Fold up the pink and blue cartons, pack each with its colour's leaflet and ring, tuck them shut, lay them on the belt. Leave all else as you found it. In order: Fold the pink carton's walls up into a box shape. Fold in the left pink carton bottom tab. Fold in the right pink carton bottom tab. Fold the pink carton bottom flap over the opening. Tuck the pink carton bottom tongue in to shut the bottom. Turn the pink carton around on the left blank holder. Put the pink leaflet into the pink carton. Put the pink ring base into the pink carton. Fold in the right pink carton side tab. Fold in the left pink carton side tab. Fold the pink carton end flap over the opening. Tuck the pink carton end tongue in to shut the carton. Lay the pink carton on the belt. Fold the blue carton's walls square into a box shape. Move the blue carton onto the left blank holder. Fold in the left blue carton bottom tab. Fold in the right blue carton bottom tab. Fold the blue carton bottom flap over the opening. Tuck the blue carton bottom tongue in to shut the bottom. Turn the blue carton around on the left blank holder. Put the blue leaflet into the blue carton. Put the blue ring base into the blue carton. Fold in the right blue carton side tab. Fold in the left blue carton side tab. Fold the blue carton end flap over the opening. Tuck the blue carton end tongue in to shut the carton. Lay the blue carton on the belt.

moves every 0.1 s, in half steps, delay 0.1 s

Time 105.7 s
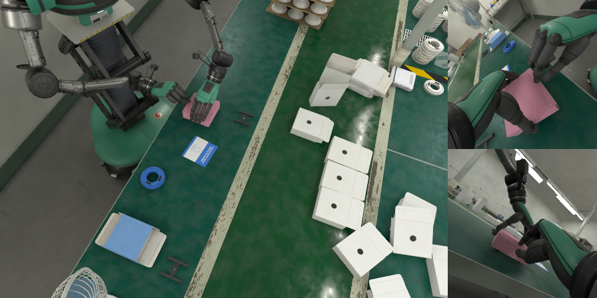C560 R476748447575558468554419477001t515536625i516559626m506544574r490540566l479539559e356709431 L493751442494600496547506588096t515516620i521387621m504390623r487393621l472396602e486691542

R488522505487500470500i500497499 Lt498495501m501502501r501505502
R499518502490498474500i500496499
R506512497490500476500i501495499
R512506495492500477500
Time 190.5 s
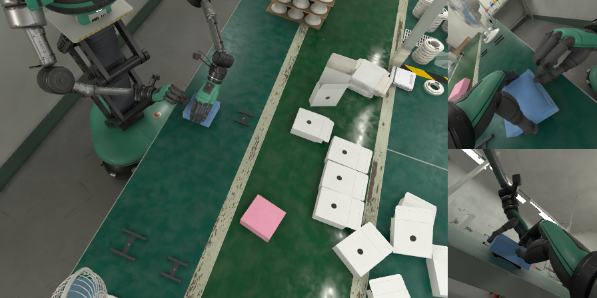C560 R477748446586536465534407486000t515537624i516558625m507543575r490540566l478539560e368706432 L493751441492600498547506588096t515517620i521387621m504391624r487393621l472393600e486688540

R503496499516500541500i500499500e476478466
R499500502512498527500t500502499i500496499m500500499
R495506502t501507498i502492497m500500497r500500498l501500498
R489514503497500494500t500499501i500498500m499500500r500500501l501500500
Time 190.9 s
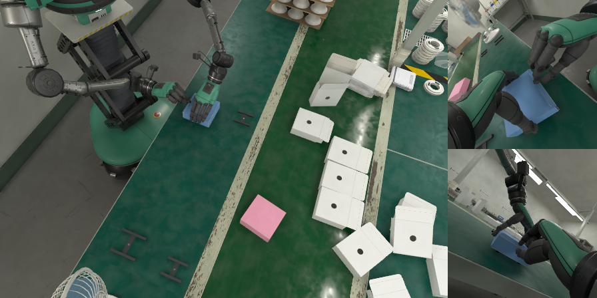C560 R476748446575559470555419477000t515538623i516559626m507543574r490540566l478539560e363702425 L493751441492600498547506588096t516517620i521387621m504391624r487393621l472393600e486688540

R485518506491502479500m500500501r500500501
R485522506489500471500l500500501
R489524503487500470500
R497520501490500474500i501495499
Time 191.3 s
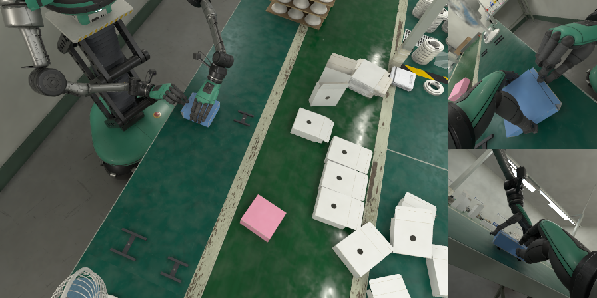C560 R474750447582546467543411483001t515536625i515561627m507543574r490540566l479539560e363704428 L493751441492600498547506588096t516517621i521387621m504391624r487393621l472393600e486688540

R505514498490500476500
R511508497492500477500i501495498
R511504497493500480500i501495498 Lt498495501m500502500
R510500499i501494498
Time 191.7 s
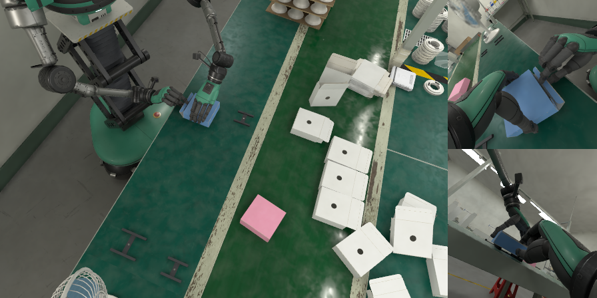C560 R475751447588530464528405488001t515536625i516560626m507543575r490540566l479539560e368707434 L493751441492600498547506588096t516517620i521387621m504391624r487393621l472393600e486688540

R508494498
R509486496t500501499
R509480496499500497500i500495499
R509480496499500497500t500505499 Lt502495501r500506502
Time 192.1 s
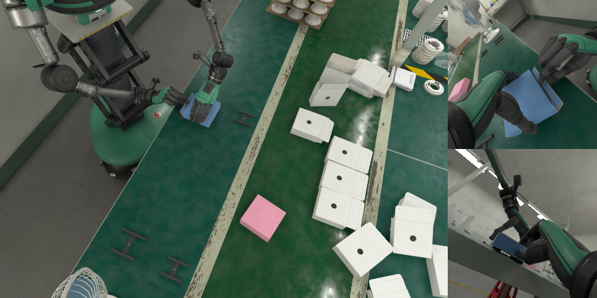C560 R476750446589528463526404489003t515532625i516555625m507543575r490540566l479539560e370708435 L493751441492600498547506588096t513517620i521387621m504391623r487393621l472393600e486688540

R509480496500500500500i500499500
R511486497t500510498i500501500
R512492495t500512497i499502500
Rt500509498i499503501
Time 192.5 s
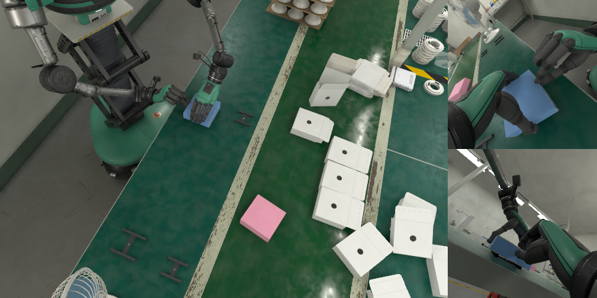C560 R477748446589529463526404489000t515534625i516554624m507543575r490540566l479539560e369707433 L493751441492600498547506588096t514516620i520388621m503391623r487393622l472393600e486688540

R504496497i499503501
R492492502t500506498
R480488507i500501500
R479488509t500501500
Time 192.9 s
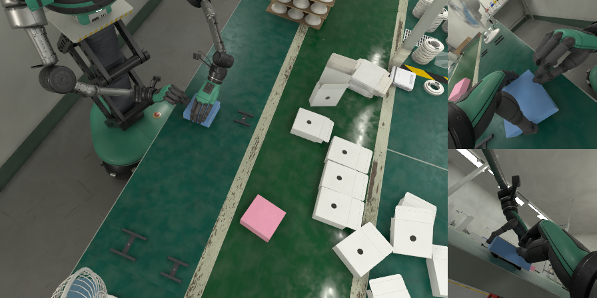C560 R476747446589528463526404489000t515541623i516557625m507543575r490540566l479539560e369707433 L493751441492600497547506588096t516517620i520388621m503391623r487394622l472393600e486688540

R487486507t500496501
R495490504t500495501
Rt500496501 Lt498495501r501504501
hold
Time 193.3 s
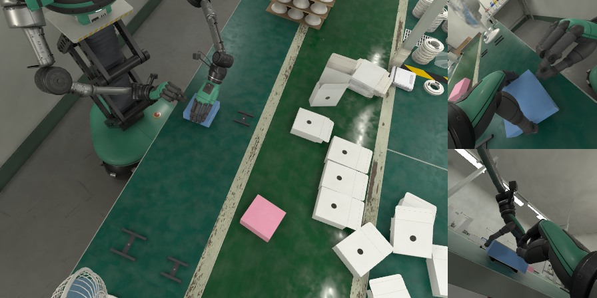C560 R474745447589528463526404489000t515538624i516557625m507543575r490540566l479539560e366706431 L493751441492600497547506588096t516517620i520388621m503391623r487394622l472393600e486688540

hold
R480502507
R460504510502500501500 L499502502503498499500
R452490484511510518500e449484464 L499482502503490499500
R454468451522518535500e431468443 L499458502503480499500
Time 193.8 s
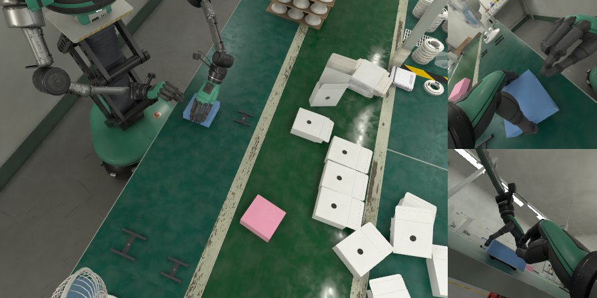C560 R470745449589528464526404489000t515536624i516557625m507543575r490540566l479539560e363707431 L492751441492600498546506589096t515516620i521388621m504391623r487393622l472393600e486688540

R457454434528522543500e424456439 L502440501501462498500
R457454434529522546500e431454447 L501438503500448500500
R458454435527524545500e445452455 L501436503500440500500
R458456435527524545500 L500440500500442500500
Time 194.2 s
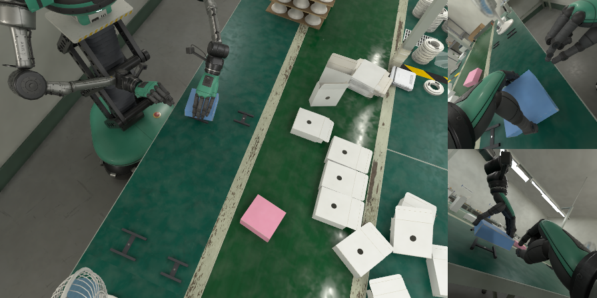C560 R460739437571558460548418468000t515536624i516557625m507543575r490540566l479539560e349699420 L493741442493600497524505597096t515516620i521388621m504391623r487393622l472393600e489684547

R461460435528522543500 L501460498500462500500
R464466441526520540500 L500486500499484502500
R476476461517514528500
R488490484508506514500
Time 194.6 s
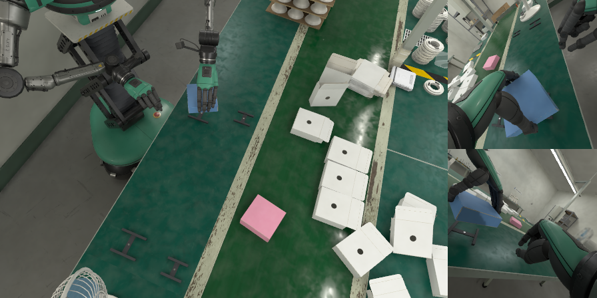C560 R451732424544582464562443446000t515536624i516557625m507543575r490540566l479539560e341689412 L492733442494600494496505600096t515516620i521388621m504391623r487393622l472393600e491682552

R496498495503502506500
hold
hold
hold
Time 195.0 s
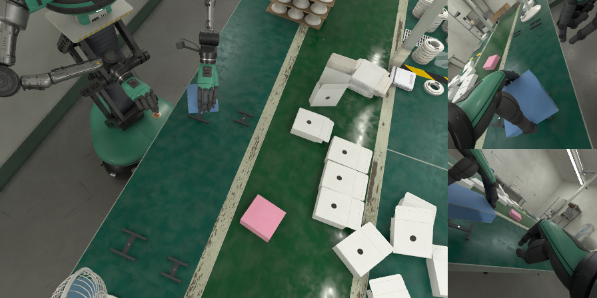C560 R449730422537587467564450442000t515536624i516557625m507543575r490540566l479539560e341687411 L493733442493600494496506600096t515516620i521388621m504391623r487393622l472393600e491682552

hold
hold
R499500502
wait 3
B501499500
B505497500
B512495500
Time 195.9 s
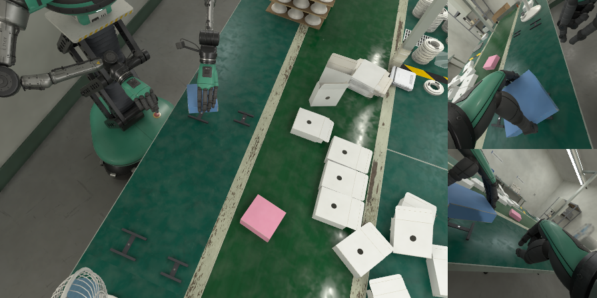C560 R449730422537587466564450442000t515536624i516557625m507543575r490540566l479539560e341687411 L493733441493600494496506600096t515516620i521388621m504391623r487393622l472393600e491682552

B518492500
B524489500
B529486500
L499500497 B534485500
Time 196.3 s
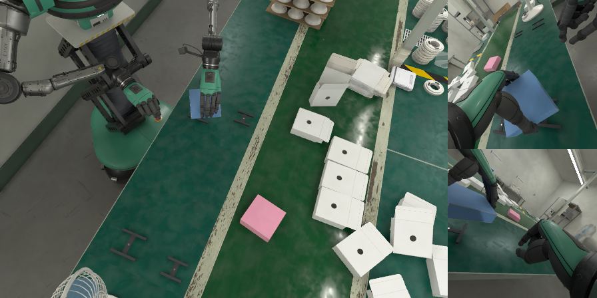C560 R452730414537587466564450442000t515536624i516557625m507543575r490540566l479539560e344687405 L496733434493600494496506600096t515516620i521388621m504391623r487393622l472393600e494682545

B537483500
B540482500
B542481500
B543480499
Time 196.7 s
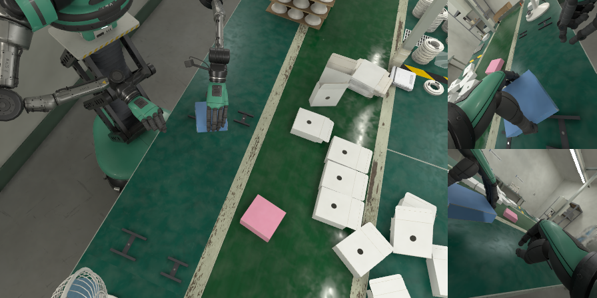C560 R459730398537587467564450442000t515536624i516557625m507543575r490540566l479539560e350687389 L502733418493600494496506600096t515516620i521388621m504391623r487393622l472393600e500682530

B543480499
B542481500
B540482500
B537483500
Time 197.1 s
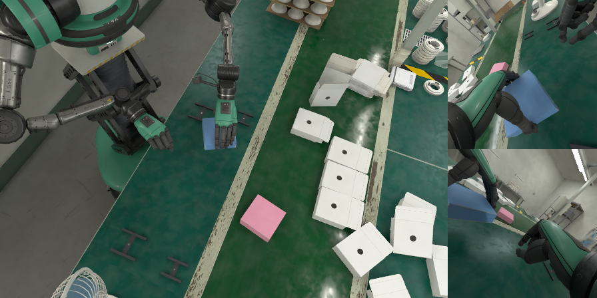C560 R466731380537587467564450441000t515536624i516557625m507543575r490540566l479539560e357687372 L510733399493600494496505600096t515516620i521388621m504391623r487393622l472393600e508682512

B533485500
B528487500
B523489500
B518492500
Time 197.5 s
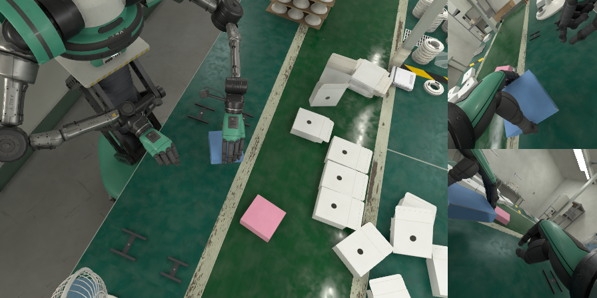C560 R472731367537587467564450441000t515536624i516557625m507543575r490540566l479539560e363687358 L515733386493600494496505600096t515516620i521388621m504391623r487393622l472393600e513682498

B512495500
hold
hold
hold
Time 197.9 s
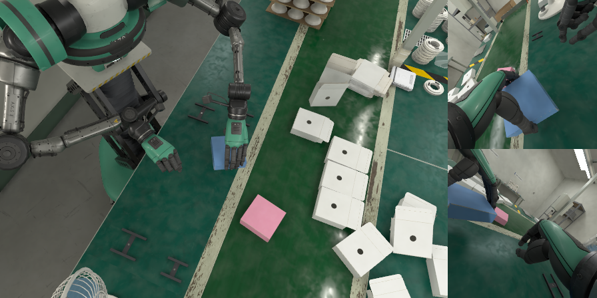C560 R474731362537587467564450441000t515536624i516557625m507543575r490540566l479539560e366687352 L517733382493600495496505600096t515516620i521388621m504391623r487393622l472393600e516682493

hold
hold
hold
L545502493500476500500
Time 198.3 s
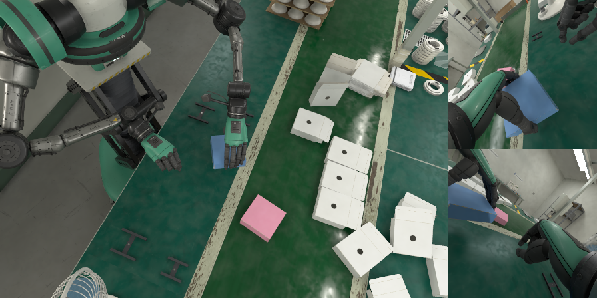C560 R474730363537587467564450441000t515536624i516557625m507543575r490540566l479539560e365687352 L517733382493600494496506600096t515516620i521388621m504391623r487393622l472393600e516682493

L589502488500454500500
L614504486497442501500
L614508486497440501500
L612514485498440499500
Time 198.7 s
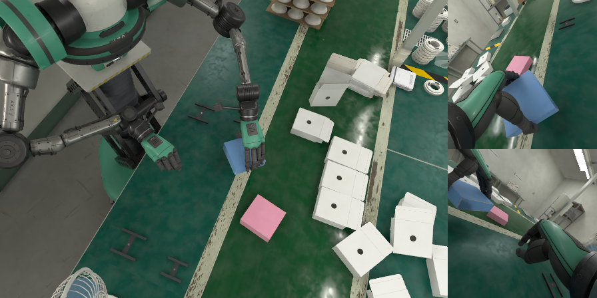C560 R474730363537587466564450442000t515536624i516557625m507543575r490540566l479539560e365687352 L534734380494599492467506594096t515516620i521388621m504391623r487393622l472393600e515683490

L610520484498440499500
L607528485498440499500
L604540487498444499500
L587562489499462497500
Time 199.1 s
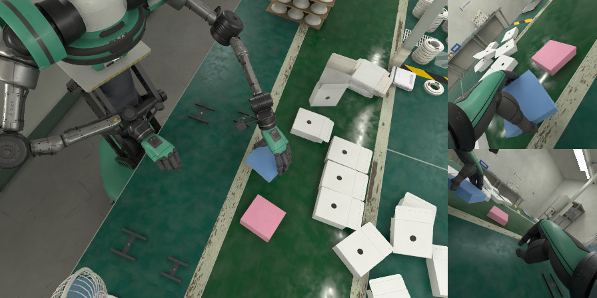C560 R474730363537587466564450441000t515536624i516557625m507543575r490540566l479539560e366687352 L556739377497599489431506572096t515516620i521388621m504391623r487393622l472393600e513684481

L562578491
L532562495
L513534498
L503516499
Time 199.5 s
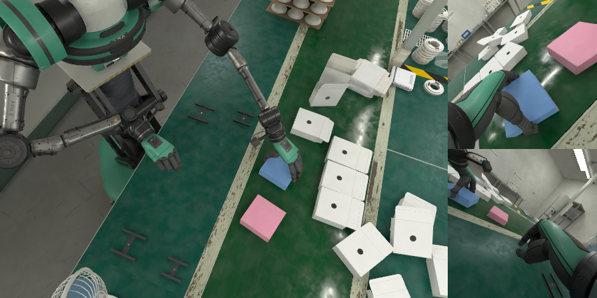C560 R474731363537587467564450441000t515536624i516557625m507543575r490540566l479539560e366687352 L568751375499599489423506564096t515516620i521388621m504391623r487393622l472393600e509685468

L500514500t498496501i500506502r501503501
L500510500500500500500t499499500i500502501m500501500r500501500
Lt500501500i500499500m500499500r500499500
Lt500501499i500499499m500498499r500499499l500498499
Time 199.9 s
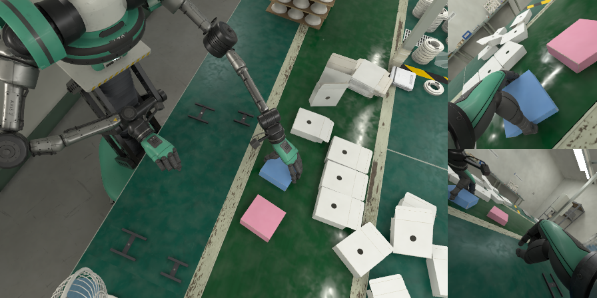C560 R473730363537587466564450442000t515536624i516557625m507543575r490540566l479539560e366687352 L568753375500599488423507564096t515517620i521387621m504391623r487393621l472393600e508685467

Lt500502499i500499499m500498499r500498499l500497498
Lt499502499i500498498m500497498r500497498l500497498
Lt500503499i500497498m500497498r500496498l500497498
Lt502503498i500497498
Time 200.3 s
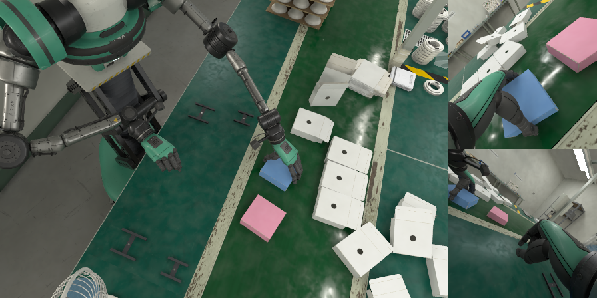C560 R474730363537587467564450441000t515536624i516557625m507543575r490540566l479539560e365687352 L568754375500599489423507564096t515520618i521384619m504388622r487390620l472391599e508686467

Lt499502498i500499499
Lt498500499
Lt499499500
hold
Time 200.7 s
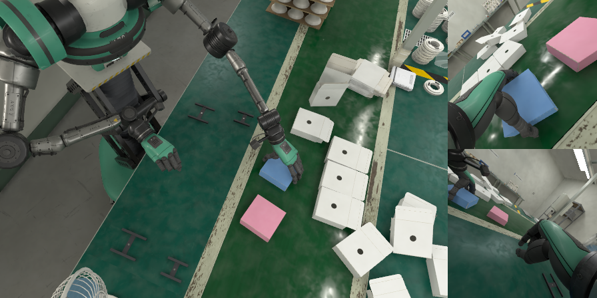C560 R474730363537587467564450441000t515536624i516557625m507543575r490540566l479539560e365687352 L568754375500599489423507564096t515522617i521383618m504387621r487388619l472388597e508686467

hold
hold
hold
hold
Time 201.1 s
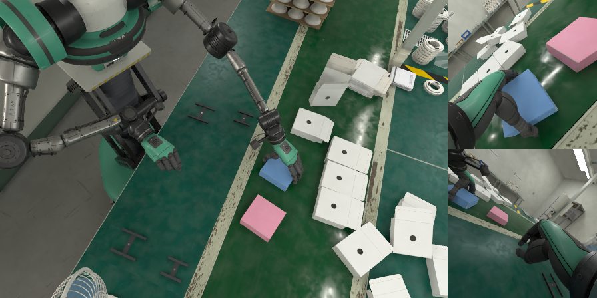C560 R474730363537587467564450441000t515536624i516557625m507543575r490540566l479539560e365687352 L568754375500599489423507564096t515522617i521383618m504387621r487388619l472388597e508686467

hold
hold
hold
Lt500500501i500499500m500498499r500497498l500498498
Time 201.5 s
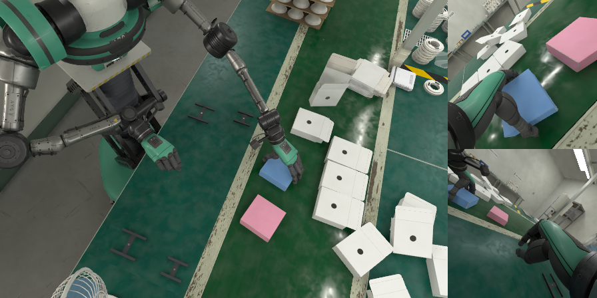C560 R474730363537587467564450441000t515536624i516557625m507543575r490540566l479539560e365687352 L568754375500599489423507564096t515522617i521383618m504387621r487388619l472388597e508686467

L500488500i499500500m500497499r500495497
L500458500i500501500e517486519
L497426501500506500500
L487408507503520499500
